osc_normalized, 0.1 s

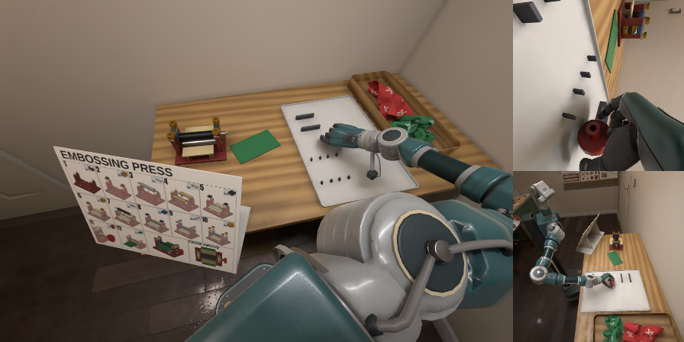R 327 -573 836, 56 -52 -65, 68 73 0, 45, tips 15 6 124, 15 87 125, 6 43 73, -10 40 63, -21 39 58. Base. Head -36 58. Camera 105 -47 1380, 43 -31 -85, -59 -80 0

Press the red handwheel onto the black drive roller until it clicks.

[-0.003, 0.002, 0.021, 0.033, 0.044, 0.000, 0.07, 0.000, 0.000, 0.000, 0.000, 0.000, 0.000, 0.000, 0.000, 0.000, 0.000, 0.000, 0.010, 0.000, 0.000, 0.000, 0.000, 0.000, 0.000, 0.000, 0.000]
